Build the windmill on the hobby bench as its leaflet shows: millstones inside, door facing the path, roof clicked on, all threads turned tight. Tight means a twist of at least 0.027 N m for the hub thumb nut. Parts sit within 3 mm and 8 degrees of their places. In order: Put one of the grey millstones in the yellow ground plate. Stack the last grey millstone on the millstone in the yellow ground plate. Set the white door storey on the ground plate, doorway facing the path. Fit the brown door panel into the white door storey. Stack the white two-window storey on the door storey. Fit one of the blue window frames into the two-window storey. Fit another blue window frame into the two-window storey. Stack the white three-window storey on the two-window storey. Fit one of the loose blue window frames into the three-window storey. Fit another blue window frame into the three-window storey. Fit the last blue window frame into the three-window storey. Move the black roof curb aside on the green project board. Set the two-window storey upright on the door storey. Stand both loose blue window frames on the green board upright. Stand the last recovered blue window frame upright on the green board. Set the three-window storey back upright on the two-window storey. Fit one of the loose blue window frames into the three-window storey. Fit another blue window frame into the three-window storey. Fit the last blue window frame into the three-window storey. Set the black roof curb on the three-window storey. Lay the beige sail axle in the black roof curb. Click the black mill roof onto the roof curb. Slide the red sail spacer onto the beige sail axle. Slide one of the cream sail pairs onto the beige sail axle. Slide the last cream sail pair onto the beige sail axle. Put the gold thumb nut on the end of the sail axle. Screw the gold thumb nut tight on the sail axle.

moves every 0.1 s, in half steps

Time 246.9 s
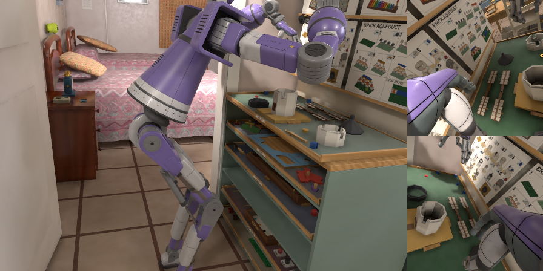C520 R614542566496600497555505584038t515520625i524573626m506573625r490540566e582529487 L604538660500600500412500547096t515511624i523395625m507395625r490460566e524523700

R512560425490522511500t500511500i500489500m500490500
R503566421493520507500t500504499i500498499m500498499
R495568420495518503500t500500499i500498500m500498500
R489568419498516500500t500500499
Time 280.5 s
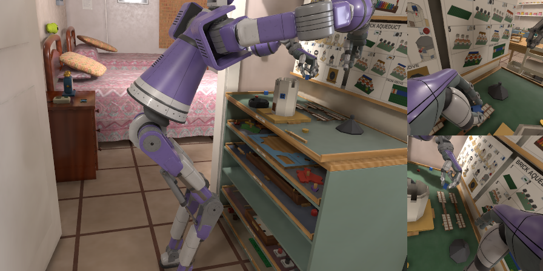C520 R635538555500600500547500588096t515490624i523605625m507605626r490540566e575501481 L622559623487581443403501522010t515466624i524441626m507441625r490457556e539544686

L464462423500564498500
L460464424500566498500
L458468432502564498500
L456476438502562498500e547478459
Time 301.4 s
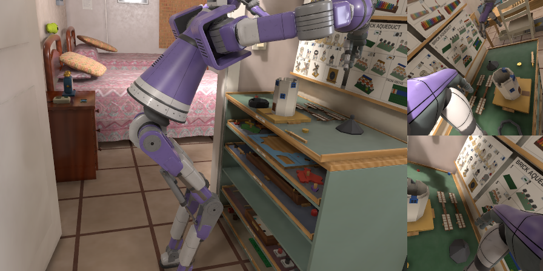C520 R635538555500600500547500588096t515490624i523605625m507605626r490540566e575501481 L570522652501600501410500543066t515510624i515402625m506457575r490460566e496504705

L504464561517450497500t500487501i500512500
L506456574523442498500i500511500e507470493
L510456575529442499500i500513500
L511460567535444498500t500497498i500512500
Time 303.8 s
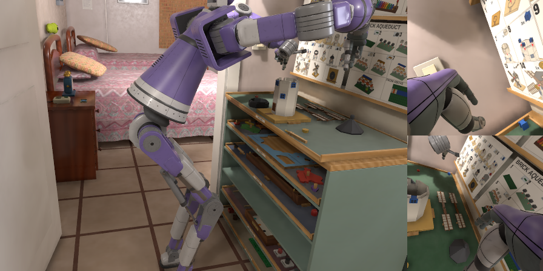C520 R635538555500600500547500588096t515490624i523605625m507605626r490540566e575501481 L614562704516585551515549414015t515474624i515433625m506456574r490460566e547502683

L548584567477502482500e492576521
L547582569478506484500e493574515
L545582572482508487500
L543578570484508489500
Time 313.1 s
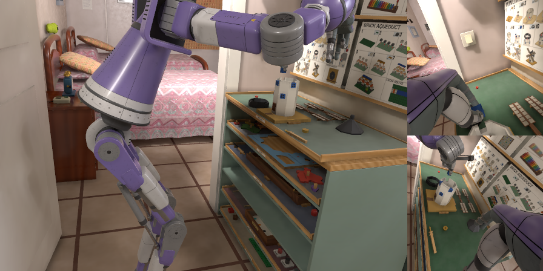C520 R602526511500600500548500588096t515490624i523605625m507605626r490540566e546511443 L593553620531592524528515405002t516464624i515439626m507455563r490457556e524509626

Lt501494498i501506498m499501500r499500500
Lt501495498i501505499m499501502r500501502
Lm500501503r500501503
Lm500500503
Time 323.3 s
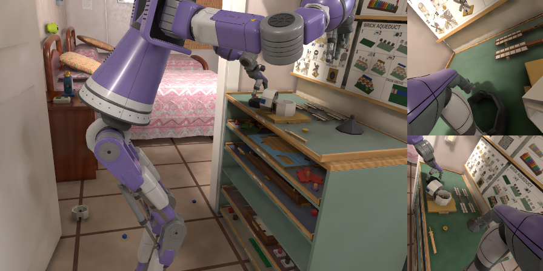C520 R602527511500600500548500588096t515490624i523605625m507605626r490540566e546511443 L576595653500600500432500427096t515510623i523397625m506395625r490460566e492518654

L502532500
L500520500
hold
hold
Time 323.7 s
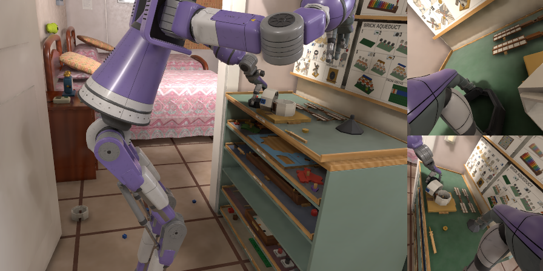C520 R602526511500600500548500588096t515490624i523605625m507605626r490540566e546511443 L577600653500600500432500427096t515511623i523397625m506395625r490460566e493520653

hold
Lt500497501m500502500
Lt500490501m500506500
Lt500491501
Lt500497501m500506500
Lt500494502i500503501m500503501
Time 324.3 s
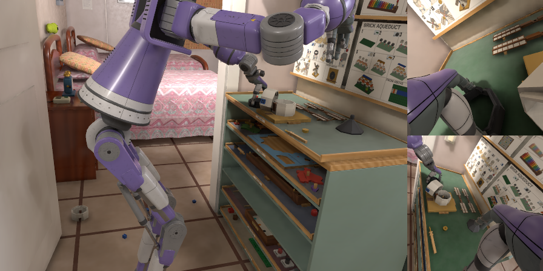C520 R602527511500600500548500588096t515490624i523605625m507605626r490540566e546511443 L577600653500600500432500427095t515507624i523395625m506398625r490460566e493520653

Lt500488502i500506502m500506501r500500498
Lt500479502i500508502m500508500r500500497
L500482498m500509500
L503456496i500508502r500500497
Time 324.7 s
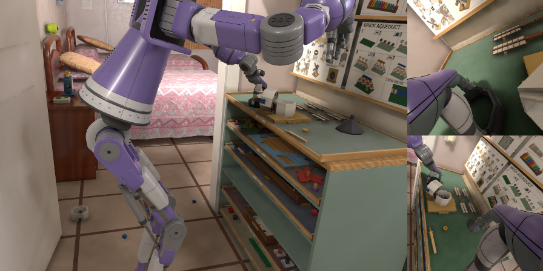C520 R602527511500600500548500588096t515490624i523605625m507605626r490540566e546511443 L577599653500600500432500427092t515505624i524397625m507398625r490460563e493520653

L506424489500498500500t500483502m500510501r500500497e497464508
L512404478500496500500e501456506
L518392466500494500500r500500497e512454500
L519396459500492500500e519460495
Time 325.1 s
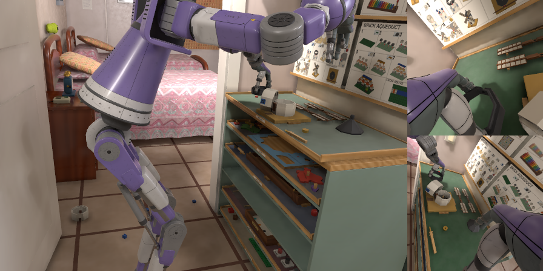C520 R602527511500600500548500588096t515490624i523605625m507605626r490540566e546511443 L579580649500600501434501425092t515505624i524397625m507398625r490460560e493512654

L524394451500490500500r500499497e531460487
L525402445500490500500e540462480
L531408436500488500500e552462470
L536416427500488502500t501482502i499508502r500499499e561464459
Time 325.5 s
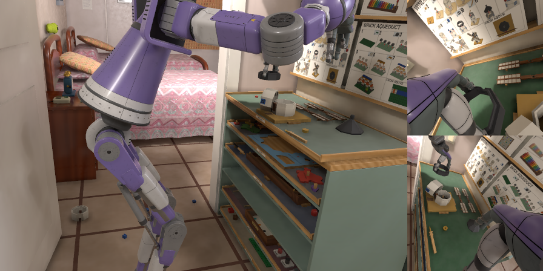C520 R602527511500600500548500588096t515490624i523605625m507605626r490540566e546511443 L584560637501600501440501420092t515505624i524397625m507398625r490459557e500504650

L542432416500486502500e574470445
L546450408500484502500e578476434
L546474406500484502500r500499499e577486426
L544492408500484500500e569498424
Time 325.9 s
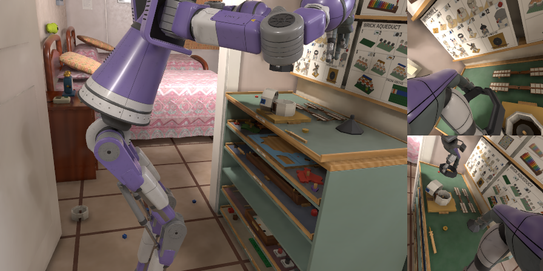C520 R602526511500600500548500588096t515490624i523605625m507605626r490540566e546511443 L593548619500600500449500414092t516505624i523397625m507399625r490458556e515499637

L531520432500488500500e551510439
L518536462502492500500
L508530487
L501518496
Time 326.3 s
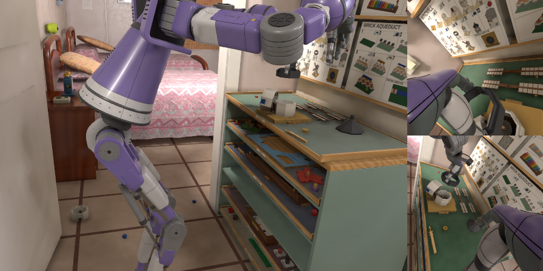C520 R602527511500600500548500588096t515490624i523605625m507605626r490540566e546511443 L597554609499600501455500411092t516505624i523397625m507399625r490457556e523501628

hold
L500500500
hold
L502504500
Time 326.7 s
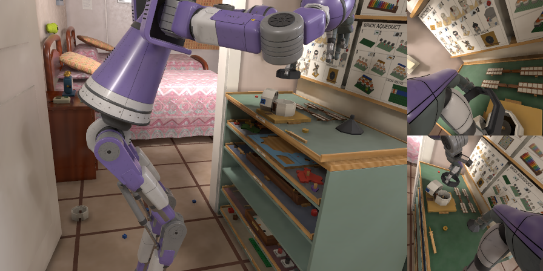C520 R602527511500600500548500588096t515490624i523605625m507605626r490540566e546511443 L597554609499600501454500411092t516505624i523397625m507399625r490457556e523502628

L502512498500500502500
L502516498
L500512498502500502500
L500508500
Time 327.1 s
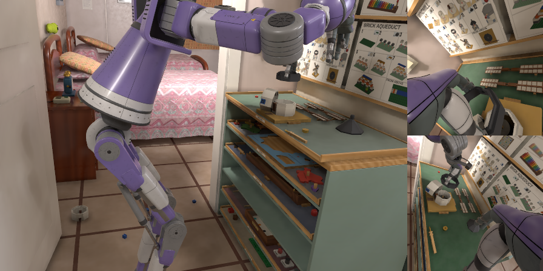C520 R602527511500600500548500588096t515490624i523605625m507605626r490540566e546511443 L598557609498600501454500411092t516505624i523397625m507399625r490457556e524503627

L500506500
L500506500
hold
hold
hold
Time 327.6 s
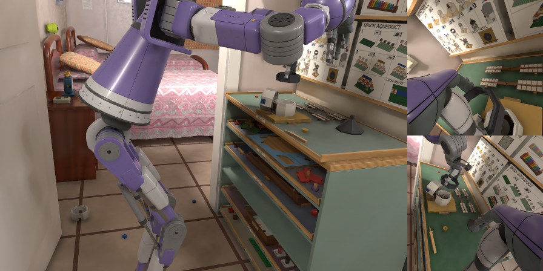C520 R602527511500600500548500588096t515490624i523605625m507605626r490540566e546511443 L598558609498600502454500411092t516505624i523397625m507399625r490457556e524504627

R482506511500484500500 L495504528500510500500
R464514524500466500500 L493508558500520500500
R441524541500454500500 L488518587500526500500
R423530550500448500500 L488526597498526500500e445506564
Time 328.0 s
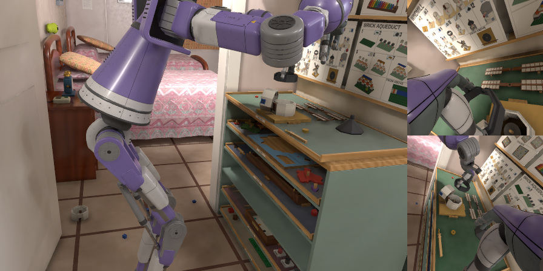C520 R596529516501600500529500596096t515490624i523605625m507605626r490540566e546513444 L597560619498600502444501417092t516505624i523397625m507399625r490457556e518504635

R414534555500446500500 L485538601498524500500e442510559
R414532555500448502500 L488540599500522500500t499482502i500508502e445514550
R414532555500448502500 L488546597500522500500e451520540
R418534553500448502500 L488554595500522498500e454524535
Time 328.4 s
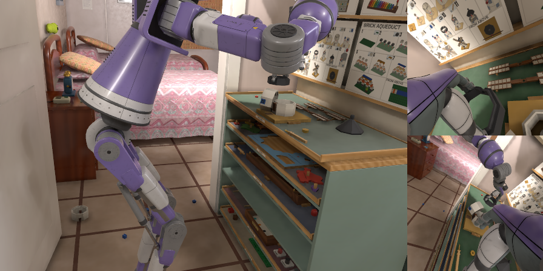C520 R578536527501600500491500600096t515490624i523605625m507605626r490540566e548518447 L594568640497600502431500428092t515505624i524397625m507399625r490457556e507507645

R434524544500452500500 L487558589500522498500
R450520532500458502500 L488566587500520500500
R473510516500474502500 L489574577500520500500
R491504507 L491580567500518498500
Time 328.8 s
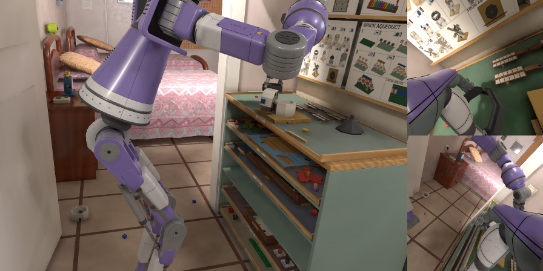C520 R567540535500600500463500593096t515490624i523605625m507605626r490540566e551521453 L592582658498600502421499439092t515505624i524398625m507399625r490457556e500514650

L495578544500514498500
L498568522500510498500t501482502m499510500e508528489
L501542506
hold
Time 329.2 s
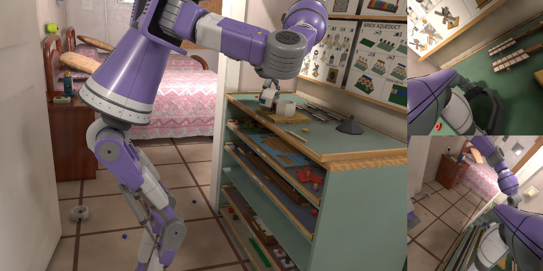C520 R567540535500600500463500593096t515490624i523605625m507605626r490540566e551521453 L591595664499600502416500446092t515505624i524398625m506399625r490457556e501520648

hold
hold
L500510500
L500520500
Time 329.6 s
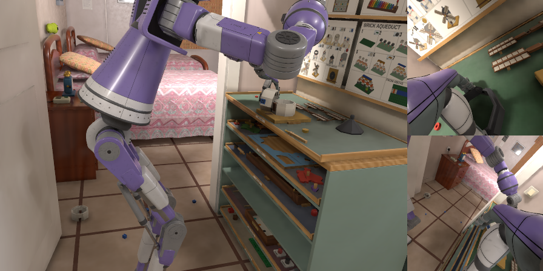C520 R567540535500600500463500593096t515490624i523605625m507605626r490540566e551521453 L591596664499600502416500445092t515505624i523398625m506399625r490457556e501520648

L500522498
L500514498
L500506500502500500500
L500502500
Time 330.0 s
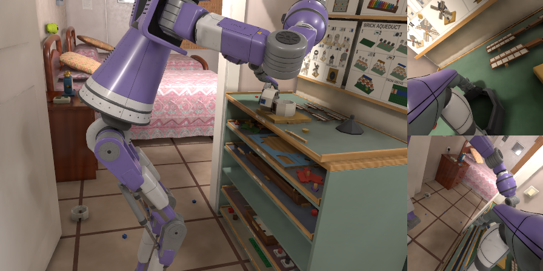C520 R567540535500600500463500593096t515490624i523605625m507605626r490540566e551521453 L591599664499600503416501445092t515505624i523398625m506399625r490457556e502522647

hold
hold
hold
R505508505500518500500 L500500500500502500500t501487502i500506502m500507501
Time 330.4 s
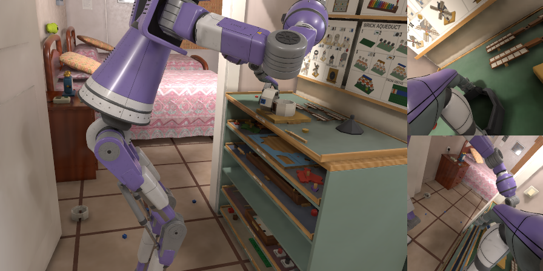C520 R567540535500600500464500593096t515490624i523605625m507605626r490540566e551521453 L591600664499600503416501446092t515505624i523397625m506399625r490457556e502522647

R512516512500538500500 Lt500496501i500502501m500502501
R521528522502552500500 Lt500501500i500499500m500499500
R530536529502560500500 L500498502t500501500m500499500
R535544534500564500500 L500480502500498500500t500501500i500498499m500498499
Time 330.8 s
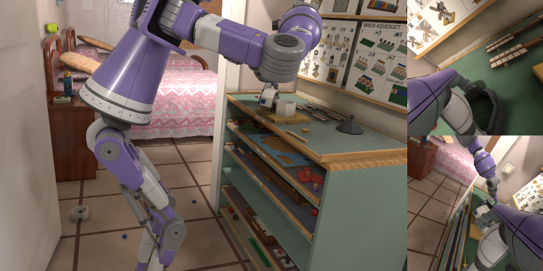C520 R571546539500600500496500600096t515490624i523605625m507605626r490540566e549523451 L591600664499600503416501446096t515508624i524396625m506398625r490457556e502522647

R535546536500564500500 L500460500t500501500i500498499m500497500
R537546536500564498500 L500450500498500498500t500502500
R538548539500564498500e510518526 L498450498495504493500i500498499m500499500r500501504
R538550539500564498500 L491458494486510477500r500502506
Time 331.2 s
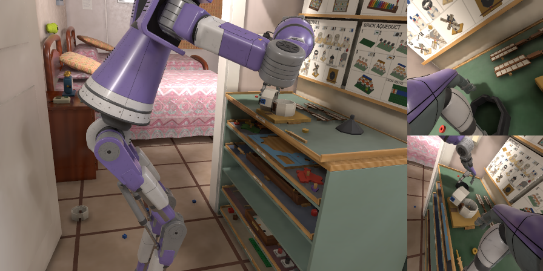C520 R580557547499600500546501589096t515490624i523605625m507605626r490540566e550527455 L591589663503600500415503447096t515510624i523399626m506395625r490458558e498518650

R536548538500564498500 L482470487476514462500t500501500r500503507
R533546536500564498500 L472486483469518452500r500501506
R533542534500562498500 L469494479465520452500r500500504
R526534527500558498500 L462500475463520451500
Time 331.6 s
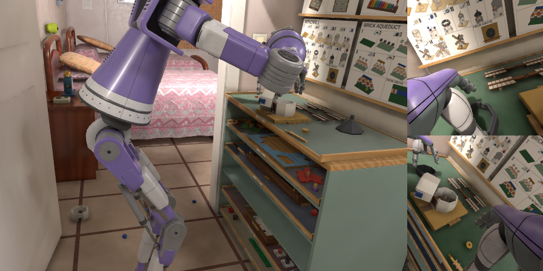C520 R587566554499600500580500560096t515490624i523605625m507605626r490540566e553533465 L587586659533592477413520456096t515511623i523400626m506395625r490460565e482519657

R517522517500548498500 L460502471465516452500
R509512510500530500500 L451508466463512451500r500500501
L442512456464510449500e455522503
L436510447468502446500e454536498
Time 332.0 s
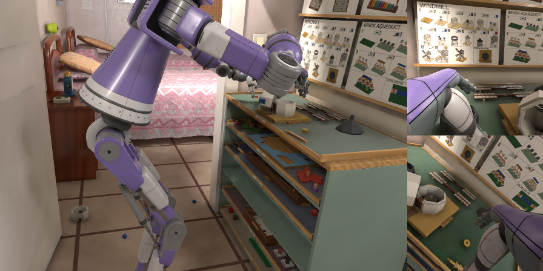C520 R588568556499600501589500545096t515490624i523605625m507605626r490540566e554536472 L577586651558567454419539456096t515511623i523400626m506395625r490460566e471522660

L435510439474494447500
L437508429484486449500
L446504422492480450500
L461504419500478453500
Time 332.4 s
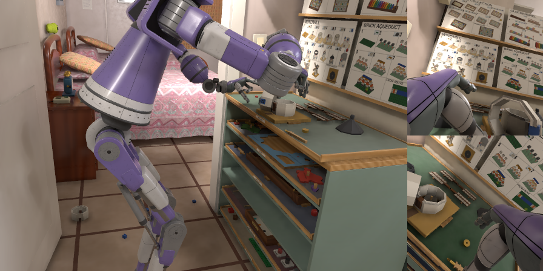C520 R588568556500600501589500545096t515490624i523605625m507605626r490540566e554536472 L566586636582537456443560444096t515511623i523400626m506395625r490460566e463532658

L477506417503478456500
L503508434503484468500
L524510455501492482500
L522506477
